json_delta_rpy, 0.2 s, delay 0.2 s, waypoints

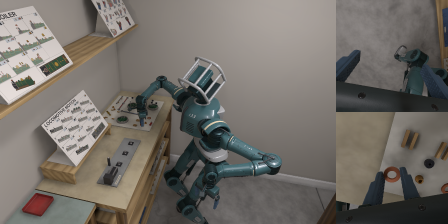R 327 -344 50, 0 -1 -100, -7 -100 1, 29. L 189 420 33, 0 0 -100, 42 -91 0, 110. Base. Camera 695 1104 1107, -31 -78 -54, -93 36 2

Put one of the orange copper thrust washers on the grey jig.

{"right": {"position": {"x": 68.1, "y": 89.1, "z": 17.7}, "rotation": {"roll": 0.5, "pitch": 0.6, "yaw": 0.5}, "grip": 0.15}, "left": {"position": {"x": 0.7, "y": 0.2, "z": 0.5}}, "base": {"forward": 0.1, "left": 0.0, "turn_left": 0.0}}
